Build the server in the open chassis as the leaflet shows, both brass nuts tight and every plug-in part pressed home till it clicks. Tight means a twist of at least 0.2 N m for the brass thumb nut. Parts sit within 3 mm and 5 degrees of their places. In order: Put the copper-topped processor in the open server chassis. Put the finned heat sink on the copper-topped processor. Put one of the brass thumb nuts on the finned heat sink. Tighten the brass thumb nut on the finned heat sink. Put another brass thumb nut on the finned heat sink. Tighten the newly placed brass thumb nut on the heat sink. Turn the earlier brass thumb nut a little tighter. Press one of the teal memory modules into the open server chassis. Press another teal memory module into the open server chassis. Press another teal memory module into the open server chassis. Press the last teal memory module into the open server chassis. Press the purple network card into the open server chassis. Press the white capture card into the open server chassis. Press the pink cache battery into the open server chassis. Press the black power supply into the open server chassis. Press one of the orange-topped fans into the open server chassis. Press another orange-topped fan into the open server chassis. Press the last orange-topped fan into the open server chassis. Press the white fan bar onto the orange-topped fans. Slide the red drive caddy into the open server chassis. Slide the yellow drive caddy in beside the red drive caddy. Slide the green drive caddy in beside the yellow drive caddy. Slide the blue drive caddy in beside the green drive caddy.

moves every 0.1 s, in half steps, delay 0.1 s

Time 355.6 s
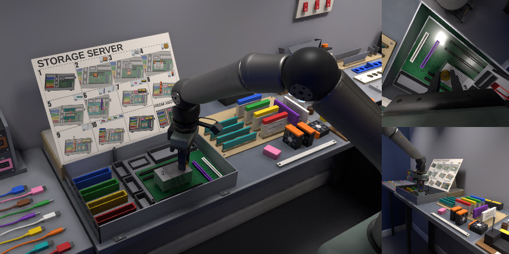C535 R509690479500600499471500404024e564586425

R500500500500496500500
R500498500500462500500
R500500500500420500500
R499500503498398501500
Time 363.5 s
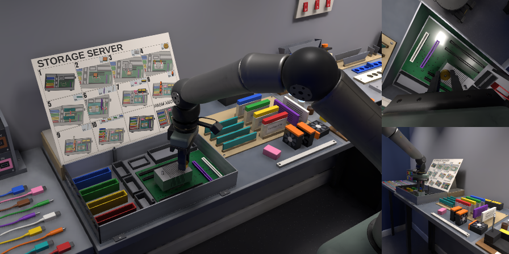C535 R509690479500600499471500404023e564586425

hold
hold
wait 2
R501478502
R501460506500498500500
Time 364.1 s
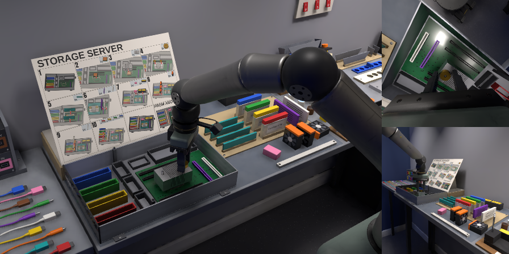C535 R509690479501600499471499404035e564586425

R507454519500490504500
R512458537499482510500
R519474553498476513500
R523492563497472515500
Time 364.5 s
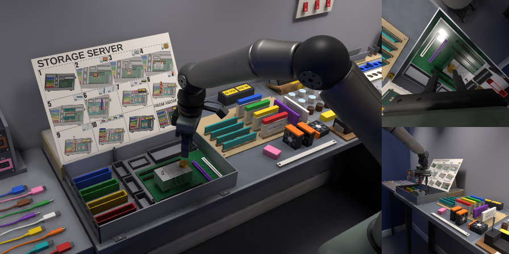C535 R511680486495600499481498402035e569581427

R523500568497470515500
R523500568497468515503
R522500566498468517500
R524500565498470517500
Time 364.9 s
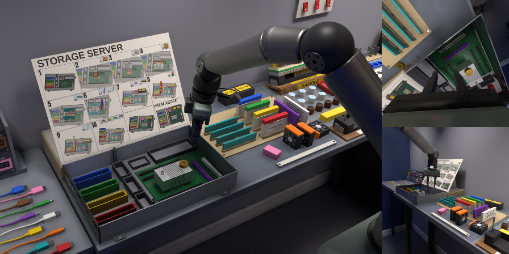C535 R516680500484599494505495400038e575580440

R524498565497470515500
R524500565497470515500
R525500567498470517500
R525500567498468517500
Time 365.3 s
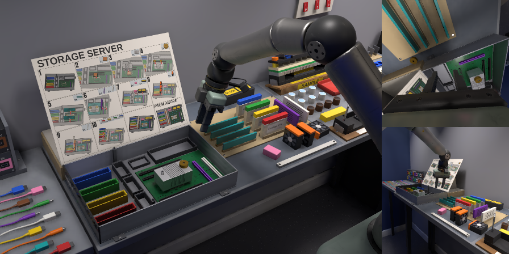C535 R521680515474596488529496404038e580581454

R519504568497468515500
R508514569497472515500
R484534565498480513500
R461552557500486507500
